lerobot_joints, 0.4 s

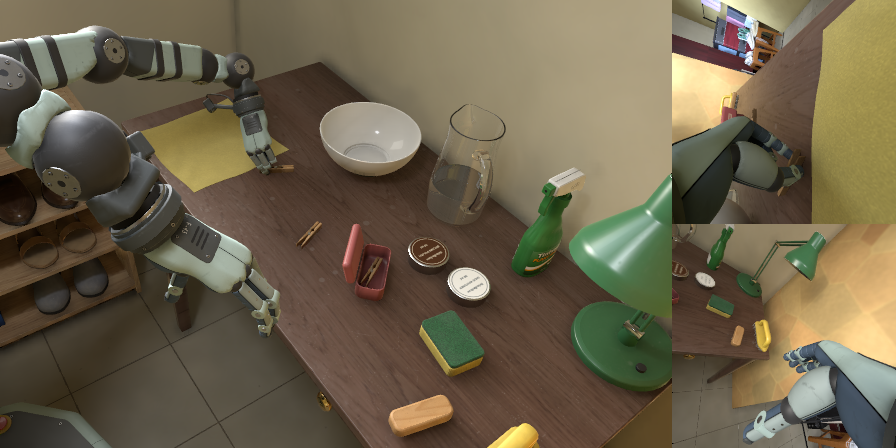R joints 145 0 54 87 55 -20 -3, 542 4 341, 0 0 -100, 100 0 0, 81, tips 13 -10 103, 18 89 104, 3 90 105, -11 90 102. L joints 71 67 46 29 -28 -70 -122, 439 603 13, 33 10 -94, -30 95 0, 4, tips 13 -27 105, 13 -50 106, 6 -36 63, -9 -34 55. Torso joints 691. Camera 675 -347 826, -6 71 -70, 99 15 8
{"right_j1.pos": 145.3, "right_j2.pos": -0.3, "right_j3.pos": 54.2, "right_j4.pos": 86.5, "right_j5.pos": 55.1, "right_j6.pos": -20.3, "right_j7.pos": -2.7, "right_grip.pos": 100, "right_thumb_x.pos": 12.5, "right_thumb_y.pos": -10.3, "right_thumb_z.pos": 103.3, "right_index_x.pos": 17.8, "right_index_y.pos": 89.0, "right_index_z.pos": 104.3, "right_middle_x.pos": 3.3, "right_middle_y.pos": 89.6, "right_middle_z.pos": 105.3, "right_ring_x.pos": -10.6, "right_ring_y.pos": 89.9, "right_ring_z.pos": 102.2, "left_j1.pos": 70.7, "left_j2.pos": 67.1, "left_j3.pos": 46.2, "left_j4.pos": 28.8, "left_j5.pos": -28.2, "left_j6.pos": -70.4, "left_j7.pos": -121.6, "left_grip.pos": 5, "left_thumb_x.pos": 12.6, "left_thumb_y.pos": -26.8, "left_thumb_z.pos": 104.5, "left_index_x.pos": 13.0, "left_index_y.pos": -50.0, "left_index_z.pos": 106.0, "left_middle_x.pos": 5.6, "left_middle_y.pos": -36.1, "left_middle_z.pos": 62.6, "left_ring_x.pos": -8.6, "left_ring_y.pos": -34.0, "left_ring_z.pos": 55.4, "t1.pos": 691.4}

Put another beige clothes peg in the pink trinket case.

{"right_j1.pos": 145.3, "right_j2.pos": -0.2, "right_j3.pos": 54.3, "right_j4.pos": 86.6, "right_j5.pos": 55.1, "right_j6.pos": -20.2, "right_j7.pos": -2.7, "right_grip.pos": 100, "right_thumb_x.pos": 12.5, "right_thumb_y.pos": -10.3, "right_thumb_z.pos": 103.3, "right_index_x.pos": 17.8, "right_index_y.pos": 89.0, "right_index_z.pos": 104.3, "right_middle_x.pos": 3.3, "right_middle_y.pos": 89.6, "right_middle_z.pos": 105.3, "right_ring_x.pos": -10.6, "right_ring_y.pos": 89.9, "right_ring_z.pos": 102.2, "left_j1.pos": 84.5, "left_j2.pos": 68.2, "left_j3.pos": 27.5, "left_j4.pos": 34.4, "left_j5.pos": -39.6, "left_j6.pos": -65.5, "left_j7.pos": -108.4, "left_grip.pos": 0, "left_thumb_x.pos": 13.5, "left_thumb_y.pos": -38.8, "left_thumb_z.pos": 100.9, "left_index_x.pos": 15.2, "left_index_y.pos": -36.8, "left_index_z.pos": 101.3, "left_middle_x.pos": 5.5, "left_middle_y.pos": -36.1, "left_middle_z.pos": 59.6, "left_ring_x.pos": -8.6, "left_ring_y.pos": -34.0, "left_ring_z.pos": 52.4, "t1.pos": 691.4}
